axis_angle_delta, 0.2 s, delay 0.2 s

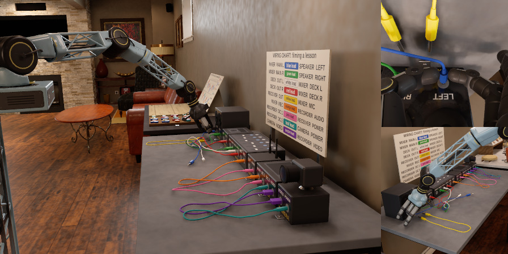R 952 424 41, 46 -3 -89, 16 99 5, 12, tips 0 -20 158, 30 95 176, 0 16 161, -30 95 176. Camera 285 -1398 469, 29 94 -20, 95 -30 -3

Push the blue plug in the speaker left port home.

position: -0.7 0.2 -0.3; rotation: 0.06 0.60 0.80 2.1; gripper: 1.1; thumb: 0.0 0.2 0.0; index: 0.0 2.7 -1.6; middle: 0.0 0.1 -0.1; ring: 0.0 2.6 -1.6
